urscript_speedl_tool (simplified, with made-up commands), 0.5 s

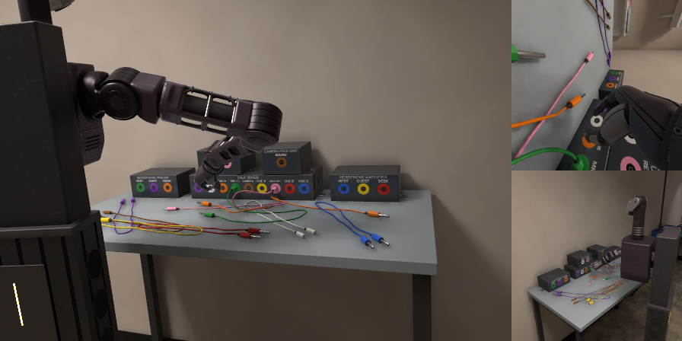R -164 306 1332, 28 69 67, -93 1 38, 15, tips 13 20 104, 13 59 106, 5 37 62, -8 34 55, -18 33 48. Base. Camera 363, -2 19 98, 100 8 0

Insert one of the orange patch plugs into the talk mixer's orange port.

speedl(in_tool([-0.005, 0.000, -0.005, 0.00, 0.00, 0.00]), a=5)
rq_move(208)
set_thumb([0.000, 0.000, 0.000])
set_index([0.000, 0.000, 0.000])
set_middle([0.000, 0.000, 0.000])
set_ring([0.000, 0.001, 0.002])
set_little([-0.001, 0.000, 0.002])
set_base([0.000, 0.000, 0.000])
